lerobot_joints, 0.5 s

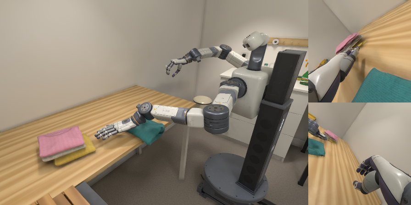R joints 112 5 -92 92 -104 30 -140, 481 260 987, 19 44 -88, 34 81 48, 27, tips 15 26 124, 21 67 125, 4 68 126, -12 68 122, -27 70 109. L joints 90 114 -99 98 35 -52 73, 330 792 768, 14 30 -95, -39 -86 -33, 29, tips 55 -104 74, 27 -144 96, 4 -153 102, -17 -145 97, -40 -123 85. Torso joints 473. Base. Camera -340 1115 1315, 69 -59 -42, -65 -76 1
{"right_j1.pos": 112.4, "right_j2.pos": 4.8, "right_j3.pos": -91.7, "right_j4.pos": 91.6, "right_j5.pos": -103.6, "right_j6.pos": 30.4, "right_j7.pos": -140.0, "right_grip.pos": 28, "right_thumb_x.pos": 15.0, "right_thumb_y.pos": 25.9, "right_thumb_z.pos": 123.9, "right_index_x.pos": 21.0, "right_index_y.pos": 67.3, "right_index_z.pos": 125.4, "right_middle_x.pos": 4.0, "right_middle_y.pos": 67.7, "right_middle_z.pos": 125.5, "right_ring_x.pos": -12.4, "right_ring_y.pos": 68.0, "right_ring_z.pos": 121.7, "right_little_x.pos": -27.2, "right_little_y.pos": 69.8, "right_little_z.pos": 109.2, "left_j1.pos": 89.8, "left_j2.pos": 113.7, "left_j3.pos": -99.3, "left_j4.pos": 97.6, "left_j5.pos": 35.2, "left_j6.pos": -51.6, "left_j7.pos": 73.5, "left_grip.pos": 31, "left_thumb_x.pos": 55.2, "left_thumb_y.pos": -104.0, "left_thumb_z.pos": 74.3, "left_index_x.pos": 26.8, "left_index_y.pos": -143.7, "left_index_z.pos": 96.5, "left_middle_x.pos": 4.2, "left_middle_y.pos": -153.1, "left_middle_z.pos": 101.9, "left_ring_x.pos": -17.4, "left_ring_y.pos": -144.7, "left_ring_z.pos": 97.5, "left_little_x.pos": -39.9, "left_little_y.pos": -122.5, "left_little_z.pos": 85.4, "t1.pos": 473.1, "forward.pos": 0.0, "left.pos": 0.0, "turn_left.pos": 0.0}

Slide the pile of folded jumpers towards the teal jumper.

{"right_j1.pos": 112.4, "right_j2.pos": 4.8, "right_j3.pos": -91.7, "right_j4.pos": 91.5, "right_j5.pos": -103.6, "right_j6.pos": 30.4, "right_j7.pos": -140.1, "right_grip.pos": 28, "right_thumb_x.pos": 15.2, "right_thumb_y.pos": 25.7, "right_thumb_z.pos": 124.1, "right_index_x.pos": 20.8, "right_index_y.pos": 67.7, "right_index_z.pos": 125.5, "right_middle_x.pos": 4.1, "right_middle_y.pos": 68.1, "right_middle_z.pos": 125.2, "right_ring_x.pos": -12.3, "right_ring_y.pos": 67.7, "right_ring_z.pos": 121.7, "right_little_x.pos": -27.7, "right_little_y.pos": 69.3, "right_little_z.pos": 109.0, "left_j1.pos": 90.1, "left_j2.pos": 105.2, "left_j3.pos": -100.7, "left_j4.pos": 93.5, "left_j5.pos": 30.3, "left_j6.pos": -61.4, "left_j7.pos": 84.1, "left_grip.pos": 31, "left_thumb_x.pos": 55.5, "left_thumb_y.pos": -103.9, "left_thumb_z.pos": 74.3, "left_index_x.pos": 26.8, "left_index_y.pos": -143.3, "left_index_z.pos": 97.3, "left_middle_x.pos": 4.2, "left_middle_y.pos": -153.6, "left_middle_z.pos": 102.0, "left_ring_x.pos": -17.3, "left_ring_y.pos": -144.2, "left_ring_z.pos": 97.9, "left_little_x.pos": -39.9, "left_little_y.pos": -122.4, "left_little_z.pos": 85.5, "t1.pos": 473.1, "forward.pos": 0.0, "left.pos": 0.0, "turn_left.pos": 0.0}
